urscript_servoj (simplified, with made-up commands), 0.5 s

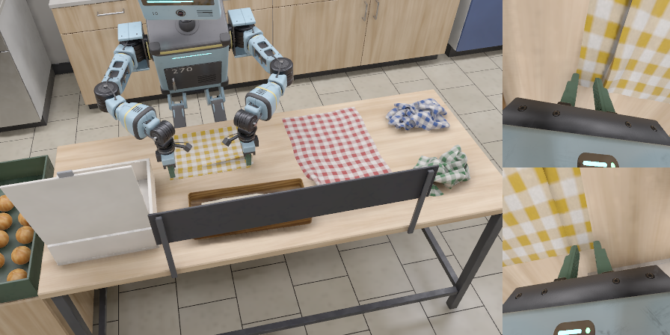R joints 119 23 -94 68 91 -85 -45, 628 -158 32, 0 1 -100, 100 -1 0, 26. L joints 119 22 -94 67 91 -86 -45, 627 151 30, -1 0 -100, -100 1 1, 26. Torso joints 362. Base. Camera 1988 -58 1386, -69 11 -71, 19 98 -3
right: servoj([2.0739, 0.4066, -1.6331, 1.1913, 1.5837, -1.4820, -0.7767])
right: rq_move(194)
left: servoj([2.0729, 0.3808, -1.6409, 1.1738, 1.5820, -1.4943, -0.7831])
left: rq_move(194)
set_torso([0.362])
set_base([0.000, 0.000, 0.0000])

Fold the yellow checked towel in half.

right: servoj([2.0433, 0.4027, -1.6378, 1.1836, 1.5632, -1.4551, -0.7787])
left: servoj([2.0513, 0.3782, -1.6556, 1.1675, 1.5714, -1.4634, -0.7854])
